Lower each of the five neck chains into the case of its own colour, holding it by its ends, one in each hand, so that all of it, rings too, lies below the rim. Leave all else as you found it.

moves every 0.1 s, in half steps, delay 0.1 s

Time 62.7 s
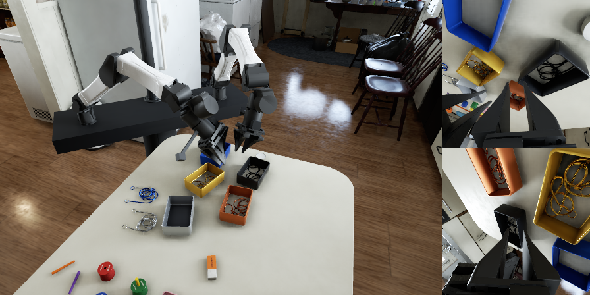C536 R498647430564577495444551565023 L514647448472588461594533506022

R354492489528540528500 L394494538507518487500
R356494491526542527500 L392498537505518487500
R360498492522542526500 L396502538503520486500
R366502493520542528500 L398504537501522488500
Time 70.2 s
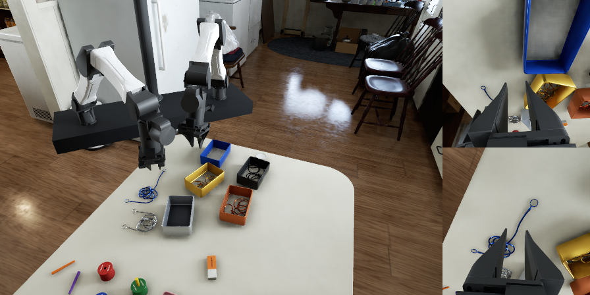C536 R443658436503600490599499516029 L478652460485595474593505463028

R458500436500434498500 L440498485505502497500
R458508436500434500500 L432508483
R458512438500434500500 L425516486504504499500
R463516443500438498500 L429528488505504497500
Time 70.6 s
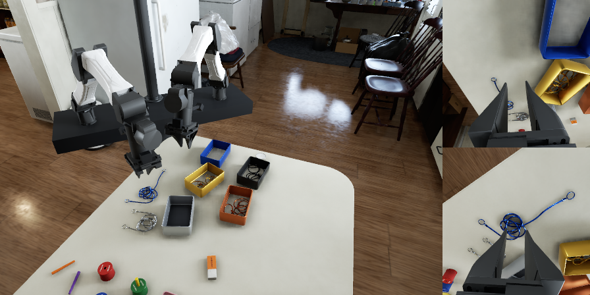C536 R435656424509599490583498555029 L468650457485596476593505462028

R467520449500438498500 L434538492507502498500
R473524458502442499500 L446550495507500496500
R479528468504446499500 L458556496510498494500
R486526480504454499500 L474550498508498494500
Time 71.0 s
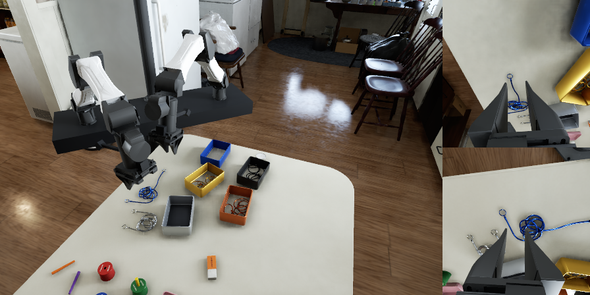C536 R429658415512599494555498583029 L456656455485597479592505461028

R491522487504462499500 L482542498506498493500
R496516493504478499500 L489526501
R497510495 L494516500502498499500
hold
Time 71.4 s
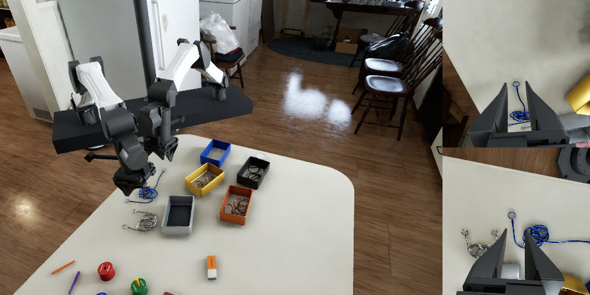C536 R428661412514599499534497594029 L453662454489598482592504462028

hold
R485486502496498491500 L494508482496496501494
R472464505488496481500 L493506463487492503500
R459448515484496473500 L487502453482490506500
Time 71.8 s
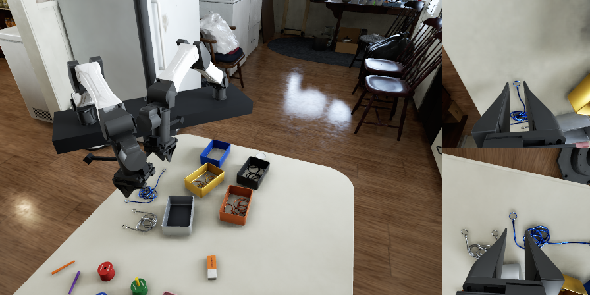C536 R427661412516599498532497595029 L452662452488597480593504463022

R464440514482496473500 L490502456484490506500
R480454507484496480500 L495504470
R491474504
L503506488
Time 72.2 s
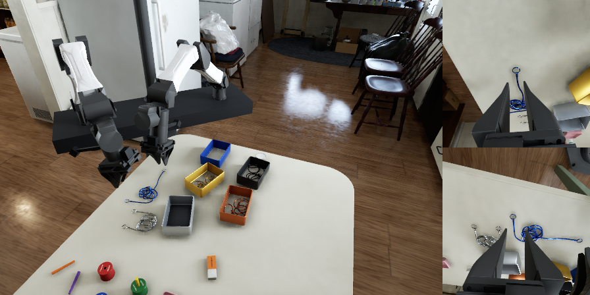C536 R421654414529595489530501595029 L450661447486595472594504466022

L504508491498496500500
hold
hold
L505522487
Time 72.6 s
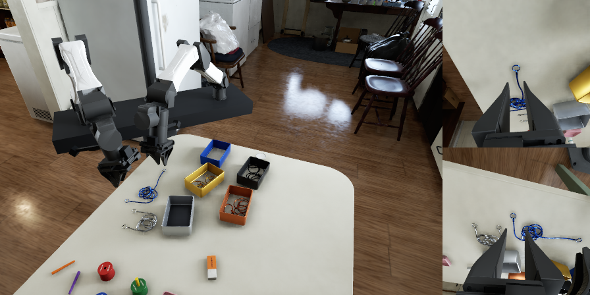C536 R421654414529595489530501595029 L450661446486595471594504467022

L505534481
L503540478
L504536484
L504530491500496498500
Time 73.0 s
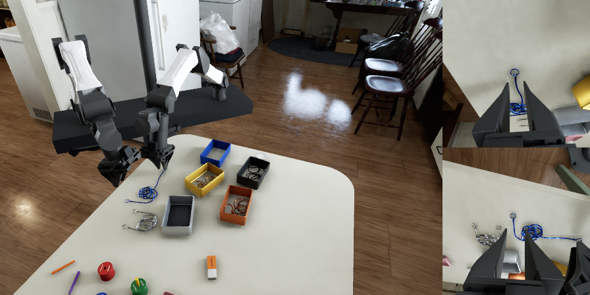C536 R421654414529595489530501595029 L450666445486595472594504467022

L505528495
L507528498502498499500
L507528498
L509532506505498497500
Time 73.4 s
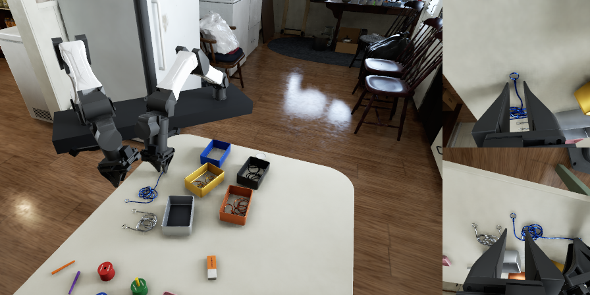C536 R421654414529595489530501595029 L450668444487595472595504468022

L510530509507498498497
hold
L508530510507498498497
hold
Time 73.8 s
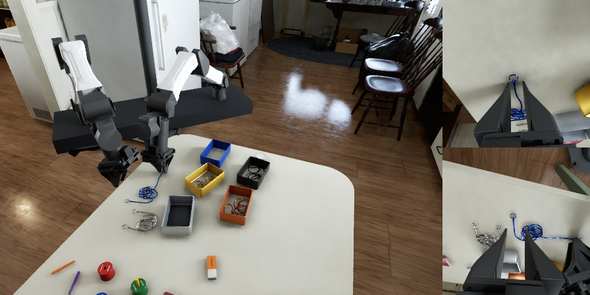C536 R421654414529595489530501595029 L451669444487595472595503468017

L508530510507498498497
hold
L508530510507498498497
hold
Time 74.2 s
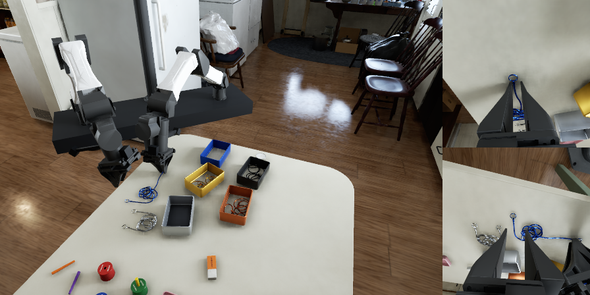C536 R421654414529595489530501595029 L451668444487595472595503468011

L508530510507498498497
hold
L508530510507498498497
hold
